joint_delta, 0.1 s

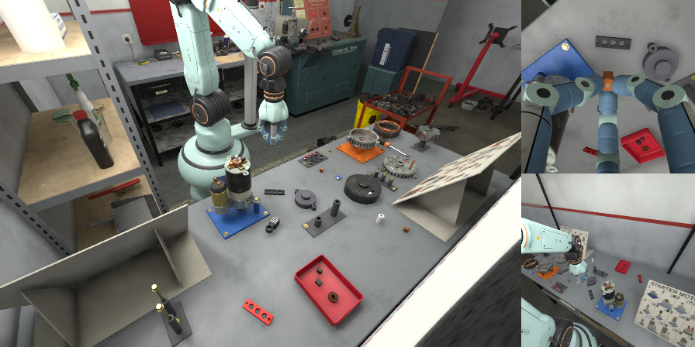R joints -22 -13 134 -2 54 -5, 255 102 229, -1 1 -100, 89 46 0, 4, tips 0 -13 146, 9 7 147, -5 3 146. Torso joints 308. Base. Camera 803 -302 658, -64 41 -65, 55 84 -1

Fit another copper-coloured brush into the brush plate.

R561476449502577364496t500506497i492493495m506497497 B500500500
